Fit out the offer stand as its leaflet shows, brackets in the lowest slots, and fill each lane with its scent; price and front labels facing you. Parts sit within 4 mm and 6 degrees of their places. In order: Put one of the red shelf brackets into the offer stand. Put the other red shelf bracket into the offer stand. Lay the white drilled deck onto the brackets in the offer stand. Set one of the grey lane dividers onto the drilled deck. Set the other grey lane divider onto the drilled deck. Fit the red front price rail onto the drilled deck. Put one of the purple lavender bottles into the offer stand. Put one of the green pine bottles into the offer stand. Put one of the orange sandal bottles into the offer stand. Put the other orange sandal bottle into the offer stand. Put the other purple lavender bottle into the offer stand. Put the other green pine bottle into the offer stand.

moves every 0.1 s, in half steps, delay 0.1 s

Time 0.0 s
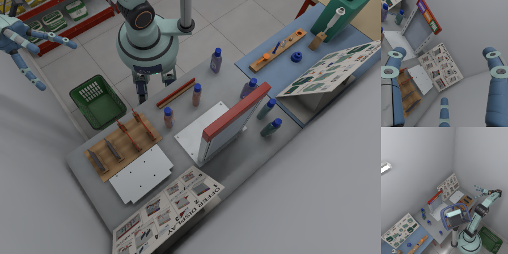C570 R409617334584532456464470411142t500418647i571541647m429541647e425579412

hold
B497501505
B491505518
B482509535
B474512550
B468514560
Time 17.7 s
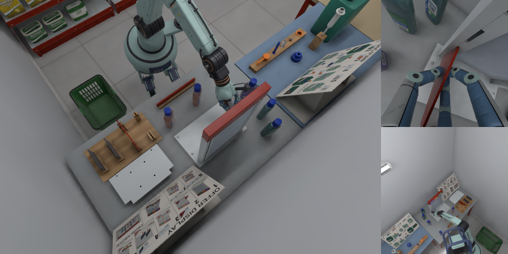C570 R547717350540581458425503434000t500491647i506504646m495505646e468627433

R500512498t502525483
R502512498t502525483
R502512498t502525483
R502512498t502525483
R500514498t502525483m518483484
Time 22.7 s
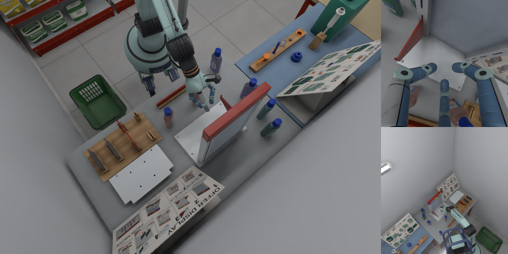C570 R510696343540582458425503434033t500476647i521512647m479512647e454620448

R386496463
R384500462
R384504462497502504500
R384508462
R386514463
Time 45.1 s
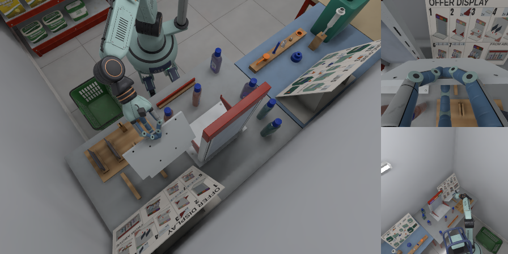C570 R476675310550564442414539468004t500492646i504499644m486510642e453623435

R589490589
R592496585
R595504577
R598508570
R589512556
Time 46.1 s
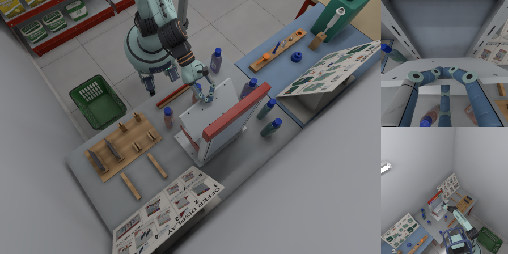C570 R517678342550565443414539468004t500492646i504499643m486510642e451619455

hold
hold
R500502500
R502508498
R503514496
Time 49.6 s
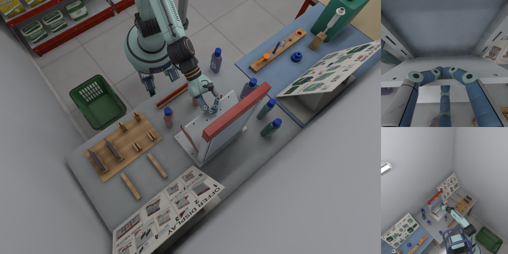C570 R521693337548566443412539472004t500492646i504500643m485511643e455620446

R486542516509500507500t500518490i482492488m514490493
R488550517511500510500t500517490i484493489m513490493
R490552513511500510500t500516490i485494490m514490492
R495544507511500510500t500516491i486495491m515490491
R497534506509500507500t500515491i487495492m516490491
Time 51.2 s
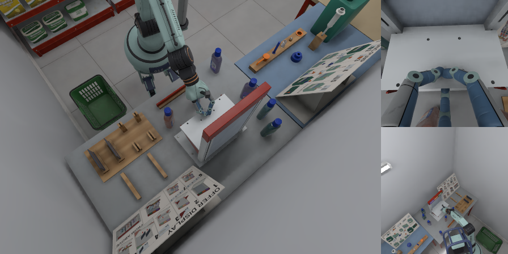C570 R518709342543574449410535476012t500492646i503501642m474517649e457621443

hold
hold
hold
R500500498500500500500
hold
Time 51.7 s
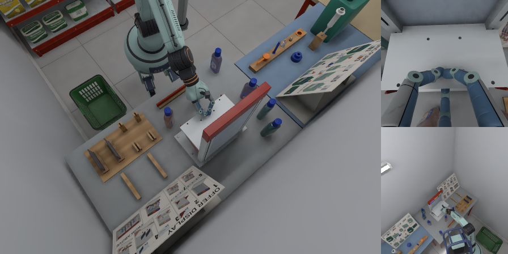C570 R518709342544573448410536475011t500492646i503501642m475517649e456621443

hold
hold
R500500500500500500500
hold
hold
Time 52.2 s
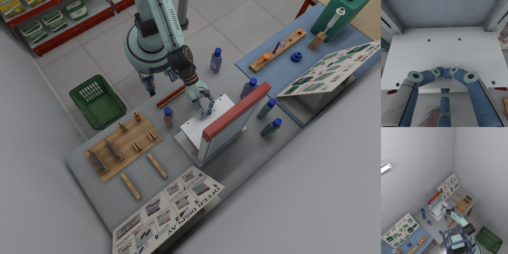C570 R518708342545572447411537475011t500492646i503501642m476516648e456621444

Rt500512493i489496494
hold
R500504498t500508495i493498496m517489492
Rt500495498i505506501m510493495
Rt500481501i519514504m501498498
Rt500476501i524517505m498499499
Rt500481502i524518506
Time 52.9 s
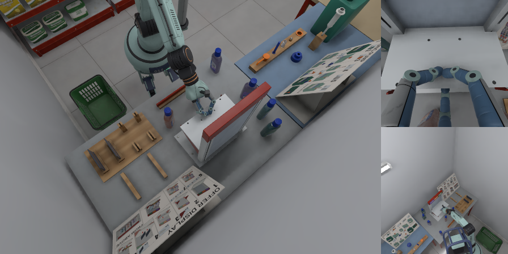C570 R518708342544572447410536475023t500481646i511505643m477516647e456621443

Rt500492500m497499499
Ri505502501
Ri499499500
Ri497497499
hold
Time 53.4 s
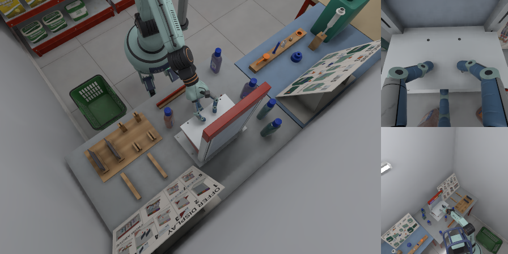C570 R518708341544573448410536475047t500469646i527517647m472515646e456621443

Rt500501501m501499500
Rt500501500i499499500m502499500
hold
R500502502t500501500
R497508504496500497500m503499499
R493508507
R486506512502500500500
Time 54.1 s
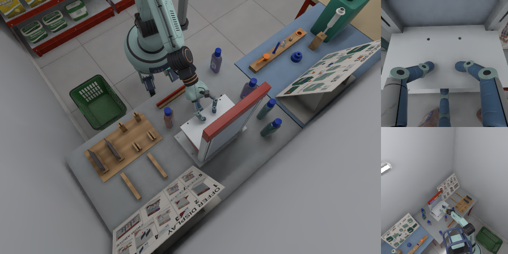C570 R517710342545572446411537474044t500470647i526516646m473515647e456621444

R485496518506500503500
R483486520507500507500m502499500
R480472517507500507500
R474458511505500507500m500500501
R464448501503498506500t500505500i496497500m504498500
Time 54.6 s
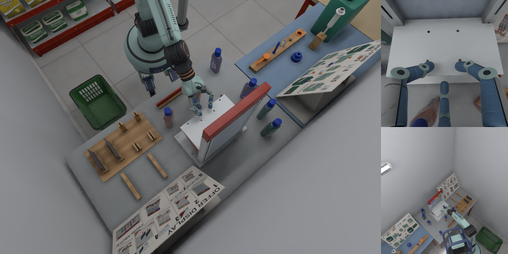C570 R512704347542576450409534476043t500470647i526516646m475514646e453620450

R449444491503494506500
R430450481501492506500t500505500m504498500
R411462470497488508500m502499500
R400476462495486507500t500506498i493496498m507496498
R393490455495486507500t500501500i498499500m500499500
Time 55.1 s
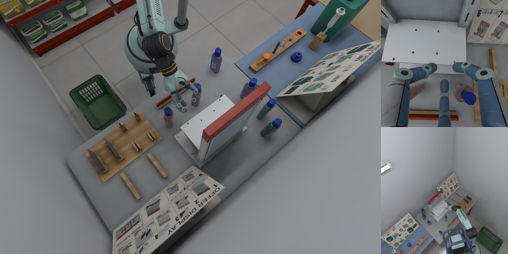C570 R492692341541578453410528467031t500477646i521512646m480512646e454619453

R387500453495486509500m499500500
R389510453495486509500i502501501
R391516453495486509500
R392520451495486507500t500499500
R390526451495486507500
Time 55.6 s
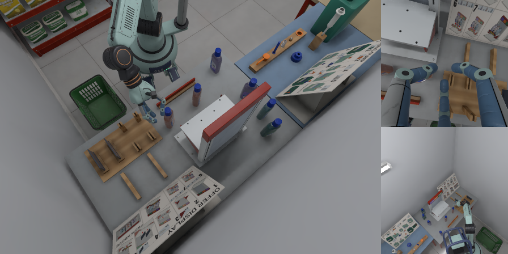C570 R461695328542579455414520454031t500477647i521512646m479512646e452622438

R393530451495486509500
R395534452493486509500
R395540452493486509500
R399546454495486507500
R403552457495486507500
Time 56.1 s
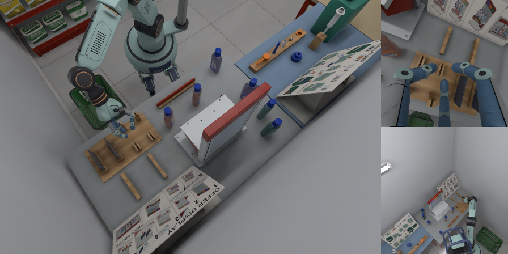C570 R432705315543580458420511441032t500476647i521512646m479512646e440631418

R414556462493488507500
R430554468495490507500
R449546477495492505500
R468536486496494503500
R485522494
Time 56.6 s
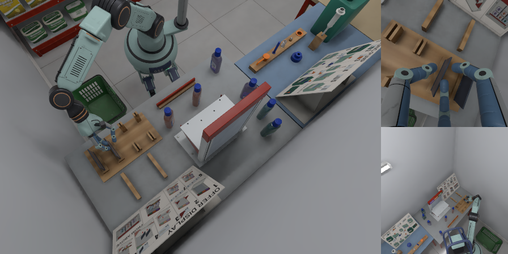C570 R415718307543580459426505433032t500476647i521512646m479512646e429642406

R494508497
hold
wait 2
R500506498502500502500
R500514498
R500522498502500502500
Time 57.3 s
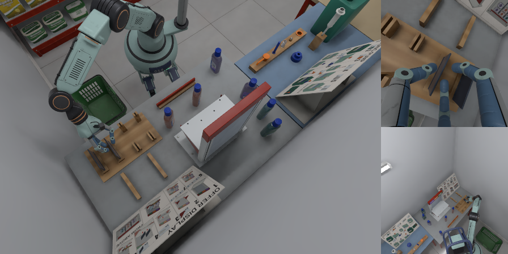C570 R415720306542581459426504433032t500476647i521512646m479512646e429643405

R500528498501500504500t500505500i496498500m504498500
R500532498
R500530500t500505500i496498500
R498524500t500502499i497499499m502499499
R498516500t500506498i492496497m507496497
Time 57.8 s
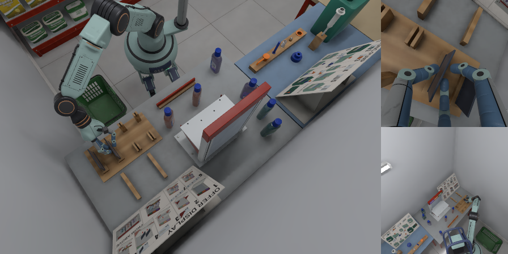C570 R414728306541582459426503433023t500481647i517510646m483510646e428645403

Rt500503499i497498499m503498499
Rt500507498i492495497m508496497
R500500500t500501501i500499502m500500502
Rt500502502i499499502m501500502
Rt500501502i500500503m500500503
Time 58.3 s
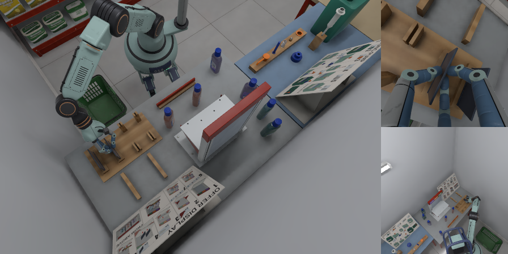C570 R414729306540582459426503433010t500487645i511506645m488507645e428645402

Rt500503501i497498501m503498501
Rt500505500i495497500m504498500
Rt500502500i494497500m505497500
Rt500500499i494496499m505497499
Rt500504498i496497497m503498498
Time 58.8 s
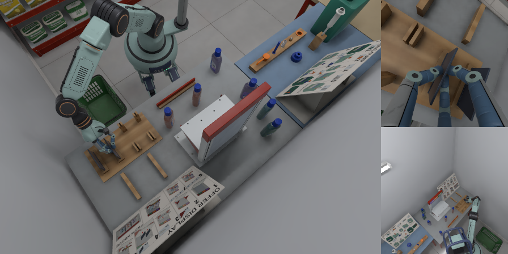C570 R414729306540582459426503433006t500488648i508506648m491506647e428645402

Rt500510495i491494493m508495494
Rt500516493i487491490m513492491
Rt500515492i485490489m515491490
hold
Rt500513493
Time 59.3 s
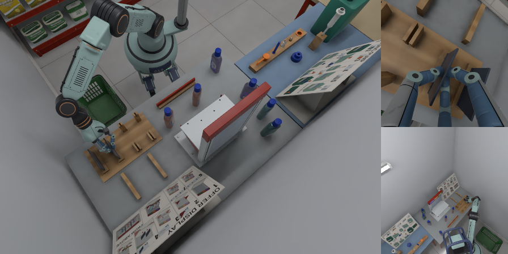C570 R414729306540582459426503433001t500491646i505505646m494505645e428645402

Rm513490491
hold
R500498500
R502490500
R506480503
R518464504
R535448509
R557434514
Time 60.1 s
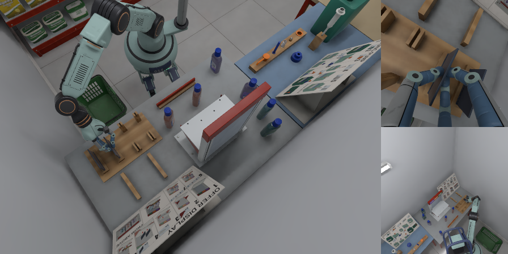C570 R417723307540582459426503433001t500491646i505505646m494505645e431641406

R578428519
R594434523
R606442524
R612448525500500500500
R615452528
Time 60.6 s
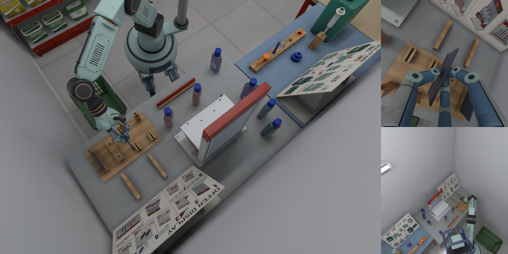C570 R441706312540582459426503433001t500491646i505505646m494505645e445630419

R617456528
R616462526
R618468526
R621470528
R619474530500500500500
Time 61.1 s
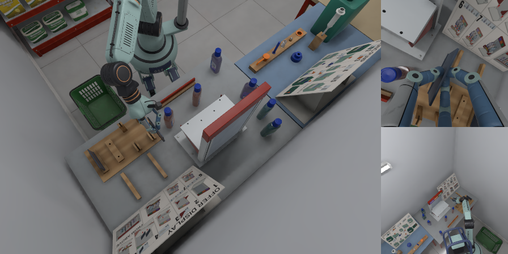C570 R473695320540582459426502433001t500491646i505505646m494505645e454625432

R619478530
R621484530
R621490532500498500500i486488490
R619498534
R616508536
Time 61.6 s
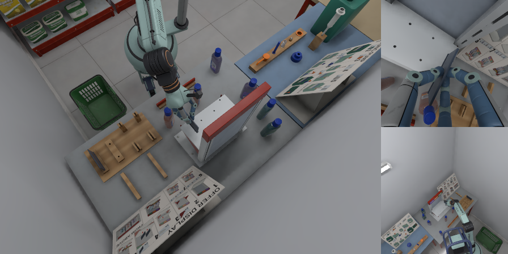C570 R506691329539582459426502433001t500490646i505505646m494505645e458623437

R599518531
R581524527
R558524520
R534518515
R515510508
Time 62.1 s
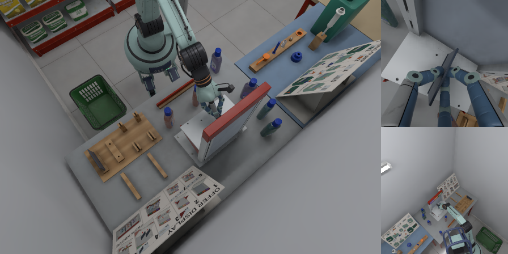C570 R529696336539582459426502433001t500490647i505505646m494505645e461625435

R504504503500500500500
hold
hold
hold
R502500502500500498500
R507502505503500496500
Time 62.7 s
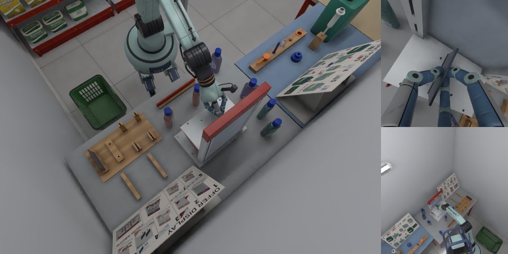C570 R530697337539582459426502433001t500490647i505505646m494505645e462625435

R509504505503498496500
R507504505503498496500
R506506503
R502508502
R502510500
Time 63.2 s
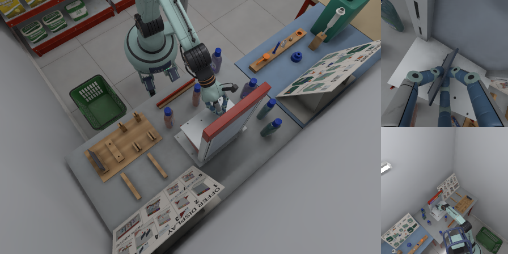C570 R532698338542582461426505432001t500490647i505505646m494505645e462625435

R500510500
R500512500
R500512500
R500510500
R500510500
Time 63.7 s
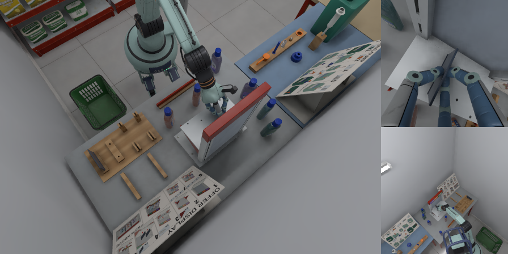C570 R532701338542582461426505432001t500490647i505505646m494505645e462625434

R500508500
R500500500t500514492i487488490m512491491
hold
hold
hold
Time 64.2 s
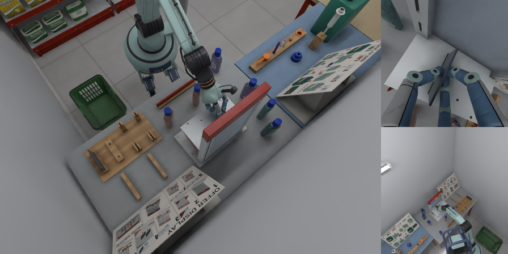C570 R532701338542582461426505432001t500490647i506505646m494505645e462625434

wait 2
Rt500512493i489490491m510493493
Rt500505498i495496497m504497498
Rt500499500i501500500m499500500
Rt500497500i502501500m498501500
Rt500496500i504502500m496502500
Rt500495499i507503500m494503500
Ri507503500
Rt500498500i505501500m496501501
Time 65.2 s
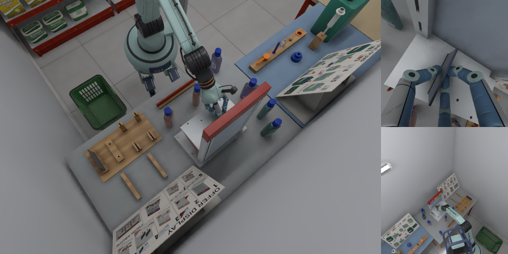C570 R532702338542582461426505432013t500484646i512508646m488508646e462625434

hold
hold
R500492500t500498500i503501500m497501500
R498480502
R489464505
R477452503t500494500i505503500m495503500
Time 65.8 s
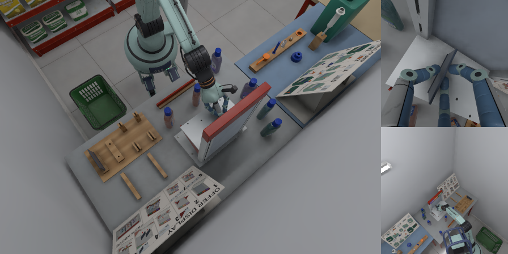C570 R531699339542582461426505432020t500482647i516509646m484509646e461624436

R456446496
R437444490
R414454480
R397466470
R386482465
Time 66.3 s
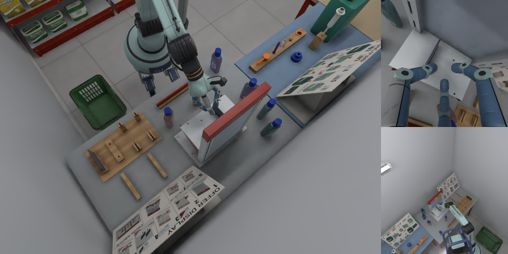C570 R514685336542582461427505432031t500476647i520511646m480512646e457622441

R382494462
R381504458
R383510456500502502500
R381516456
R383520458
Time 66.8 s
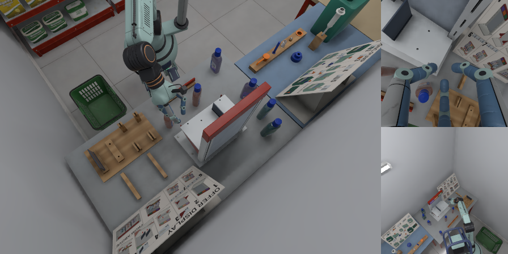C570 R482685324542582460426505433031t500476647i520512646m480512646e454624435

R385524456
R383526456
R385530456
R385532456
R385536456498502502500
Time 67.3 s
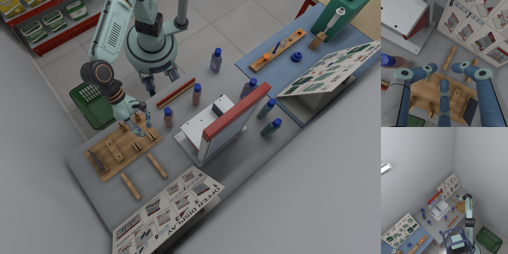C570 R450692313542582461426505433031t500476647i520512646m480512646e445631419

R385538456
R390542459
R390546459
R390554459
R398560462
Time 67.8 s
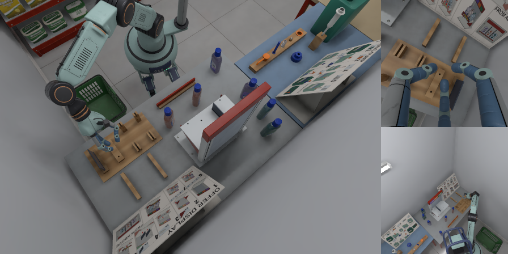C570 R419703301541582460426505433031t500476647i520512646m480512646e429644403

R413560468
R433554475
R454544482
R473532488498500502500
R488516496
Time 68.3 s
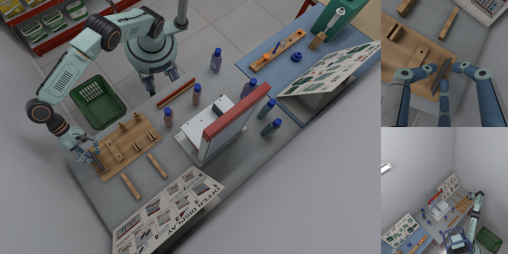C570 R401717294541582460426504433031t500476647i520512646m480512646e417658394

hold
hold
hold
R500506498
R498514498
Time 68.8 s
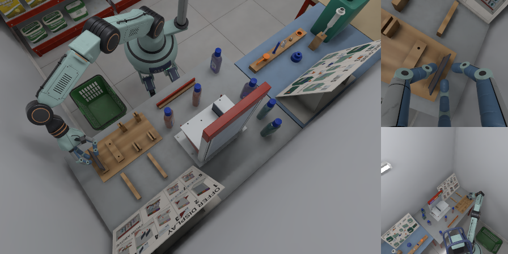C570 R400719293541582459426503433031t500476647i520512646m480512646e417658394

R498524498500502500500
R498530498t500505500i496498500m504498500
R498534498
R498534500500500502500
R498526500t500502499i498499499m503498499
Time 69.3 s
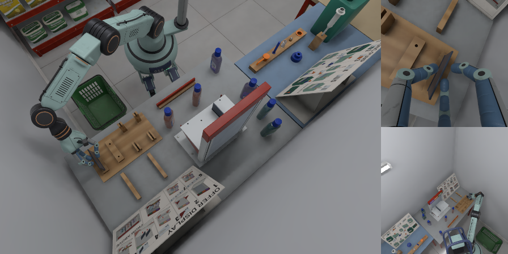C570 R399726293540582459425503434024t500480647i518510646m483510646e417660393

R500516500t500506498i492496497m508495497
Rt500503499i497499499m503498499
R500502500t500506498i492496497m507496497
Rt500501501i500500502m500500502
Rt500502501m501500502
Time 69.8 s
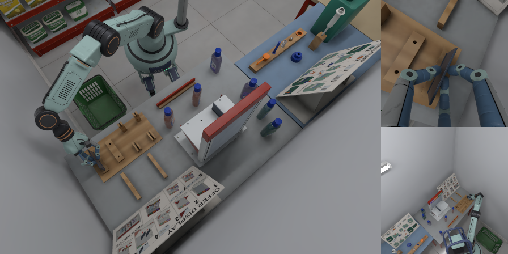C570 R399729293540582459425503434010t500486645i511507644m489506644e417661393

Rt500501502i501500503m500500503
Rt500503501i498498501m503498501
Rt500504500i496497500m504497500
Rt500505500i495497500m505497500
Rt500500499i495497500m501499500
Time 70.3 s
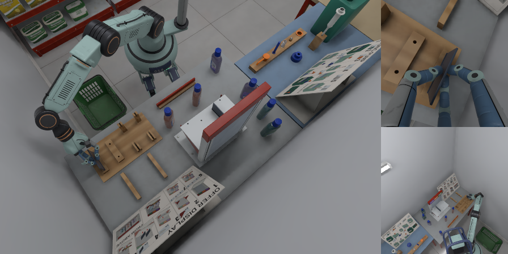C570 R399729293540582459425503434007t500488647i511506647m490506647e417660393

Rt500500499i495497499
Rt500502499m502498499
Rt500509497i494496496m509495495
Rt500514494i489493492m515491491
Rt500516492i485490489m518489488
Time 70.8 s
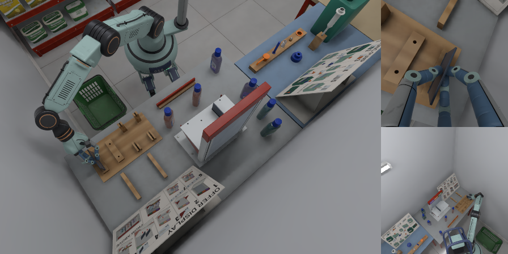C570 R399729293540582459425503434003t500489647i507505647m493505647e417660393

Rm515489489
hold
Rm514489490
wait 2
R502490500
R506478501i487489490m514488490
R520460505
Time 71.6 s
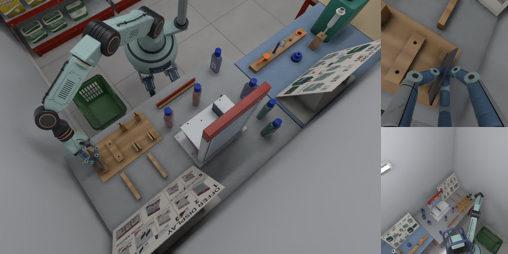C570 R400727293540582458425503434001t500490647i506505646m494505646e417660393

R537448509
R560434516
R580430521
R596432525
R607442526
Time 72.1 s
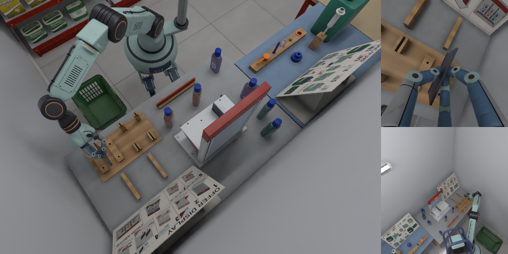C570 R417710297539582458425502434001t500490647i506505646m494504646e429645402

R613450529i485490490m516490489
R617454530
R617458530
R619462530
R619466530
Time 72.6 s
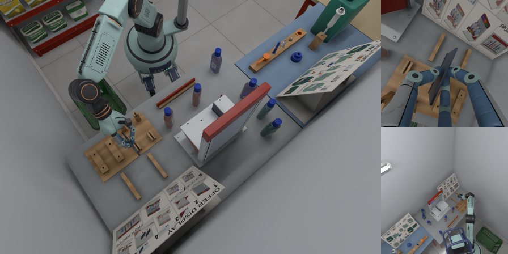C570 R449698306539582458425502434001t500490647i506505646m495505646e445633415

R621470530
R619474532
R623478533
R623482535
R624488535500500502500
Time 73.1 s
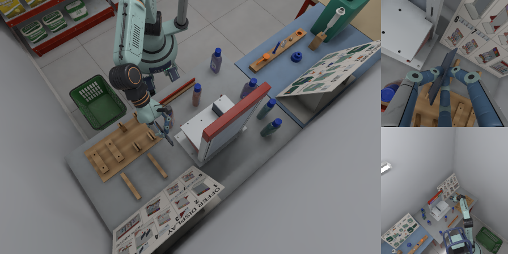C570 R483691315539582458425502434001t500490647i506505646m495505646e455627427

R621500534
R617508534
R603518532
R583522527
R558522520
